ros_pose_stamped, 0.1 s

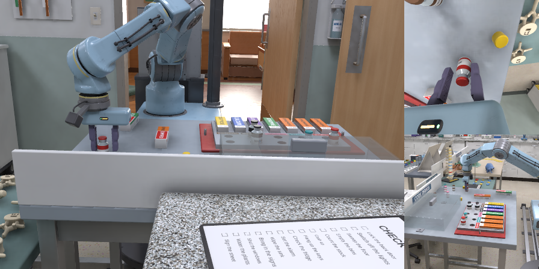R 655 -98 893, 0 0 -100, 3 -100 0, 36. Base. Camera 1495 142 1189, -95 0 -30, -1 100 3
pose: {position: {x: 0.6551, y: -0.0984, z: 0.8925}, orientation: {x: -1.000, y: -0.016, z: 0.001, w: 0.002}}
gripper: {position: 0.0362}
base: {forward: 0.0000, left: 0.0000, turn_left: 0.000}

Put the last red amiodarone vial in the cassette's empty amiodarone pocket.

pose: {position: {x: 0.6551, y: -0.0986, z: 0.8890}, orientation: {x: -1.000, y: -0.016, z: 0.000, w: 0.003}}
base: {forward: 0.0000, left: -0.0002, turn_left: 0.000}
